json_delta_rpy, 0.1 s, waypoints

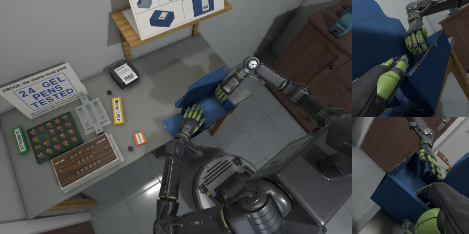R 453 -119 770, -1 23 -97, -12 97 23, 16, tips 15 40 122, 21 71 125, 4 69 125, -13 68 121, -27 68 110. L 427 95 747, 16 -51 -85, -46 72 -52, 28, tips 51 -105 74, 27 -144 97, 5 -153 102, -18 -145 97, -39 -122 86. Base. Camera 223 429 1668, 29 -28 -91, -59 -81 6

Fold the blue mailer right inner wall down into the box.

{"right": {"position": {"x": 0.2, "y": -0.5, "z": -0.5}, "rotation": {"roll": -0.4, "pitch": 0.2, "yaw": 0.0}, "grip": 0.01, "thumb": {"thumb_x": 2.0, "thumb_y": 19.0, "thumb_z": -8.0}, "index": {"index_x": -1.0, "index_y": -15.0, "index_z": -4.0}, "middle": {"middle_x": 0.0, "middle_y": -8.1, "middle_z": -3.0}, "ring": {"ring_x": 0.0, "ring_y": -3.0, "ring_z": 0.0}, "little": {"little_x": 0.0, "little_y": -0.2, "little_z": 0.0}}, "left": {"position": {"x": -1.1, "y": 0.1, "z": -5.3}, "rotation": {"roll": 0.2, "pitch": 1.3, "yaw": 0.0}, "grip": 0.30, "thumb": {"thumb_x": 0.3, "thumb_y": 0.2, "thumb_z": 0.0}, "index": {"index_x": 0.0, "index_y": 0.3, "index_z": -0.5}, "middle": {"middle_x": 0.3, "middle_y": -0.3, "middle_z": -0.3}, "ring": {"ring_x": -0.6, "ring_y": 0.5, "ring_z": 0.5}, "little": {"little_x": -1.6, "little_y": -1.3, "little_z": -3.4}}, "base": {"forward": -0.6, "left": -0.5, "turn_left": 0.0}}
